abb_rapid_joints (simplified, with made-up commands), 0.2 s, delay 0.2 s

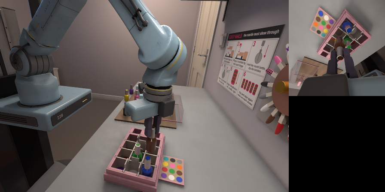R joints 10 43 -13 92 -2 54 1, 587 -184 132, 0 0 -100, -70 -71 0, 14. Torso joints 495. Base. Camera 604 -494 342, -14 92 -36, 98 18 6
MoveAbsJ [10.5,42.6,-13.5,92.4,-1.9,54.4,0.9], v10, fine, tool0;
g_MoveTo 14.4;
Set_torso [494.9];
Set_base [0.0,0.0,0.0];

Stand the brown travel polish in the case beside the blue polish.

MoveAbsJ [11.1,43.8,-13.3,91.8,-1.3,53.5,0.9], v30, fine, tool0;
g_MoveTo 0.0;
Set_base [0.0,-0.1,0.0];
